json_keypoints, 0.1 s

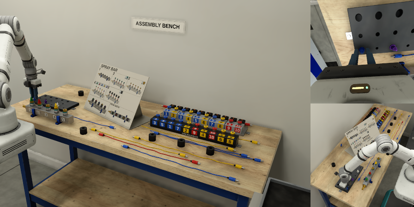R 536 328 42, -1 0 -100, -2 -100 0, 23. Base. Camera -716 -1198 741, 82 43 -38, 47 -88 1
{"arm": {"points": [536.9, 328.4, 161.7, 536.3, 349.4, 41.6, 535.5, 306.5, 41.8]}, "base": [0.0, 0.0, 0.000]}

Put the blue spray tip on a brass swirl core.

{"arm": {"points": [536.7, 328.3, 156.4, 536.4, 349.4, 36.3, 535.6, 306.6, 36.5]}, "base": [-0.1, 0.0, 0.000]}
